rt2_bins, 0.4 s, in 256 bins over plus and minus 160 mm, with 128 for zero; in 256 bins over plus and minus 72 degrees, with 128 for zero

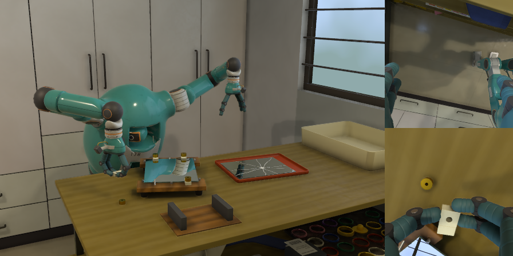R 536 -354 88, 1 -1 -100, -96 -29 0, 14, tips 0 -17 129, 12 11 129, -12 16 131. L 270 450 171, -1 0 -100, 0 -100 0, 126, tips 0 75 145, 12 -74 147, -12 -74 147. Base. Camera 1829 -1001 640, -77 59 -26, 61 79 0

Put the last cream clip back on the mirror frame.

0 140 157 128 128 128 156 255 128 127 128 128 129 128 128 128 128 128 128 128 128 128 128 0 128 128 128 128 128 128 128 128 128 128 128 128
